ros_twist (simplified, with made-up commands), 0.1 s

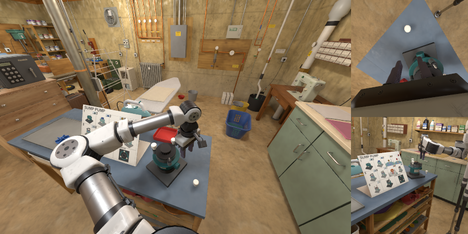R 611 -56 181, 0 -1 -100, -69 73 -1, 40. Base. Camera 258 -1 628, 82 -1 -57, -1 -100 0

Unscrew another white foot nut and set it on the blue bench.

twist: {linear: {x: 0.121, y: 0.087, z: 0.074}, angular: {x: -0.01, y: -0.04, z: -1.86}}
gripper: {position: 0.040}
cmd_vel: {linear: {x: 0.000, y: 0.000}, angular: {z: 0.00}}
